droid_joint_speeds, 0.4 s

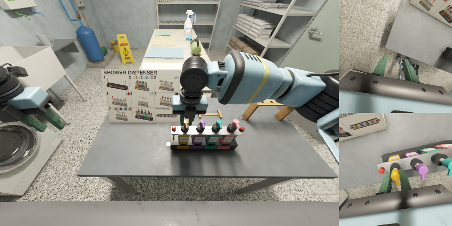R joints 116 24 -88 104 92 -92 80, 457 -66 972, 1 -1 -100, 0 -100 1, 21. L joints 136 76 -94 124 -76 100 -122, 381 358 1053, 1 -1 -100, 15 -99 1, 42. Torso joints 425. Base. Head 0 48. Camera 183 0 1332, 67 0 -74, 0 -100 0

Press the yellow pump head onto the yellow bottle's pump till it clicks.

[0.02, 0.00, 0.02, 0.00, 0.02, -0.02, 0.01, 1.00, 0.00, 0.00, 0.00, 0.01, 0.00, 0.00, 0.00, 0.62, 0.001, 0.000, 0.000, 0.000, 0.00, 0.00]
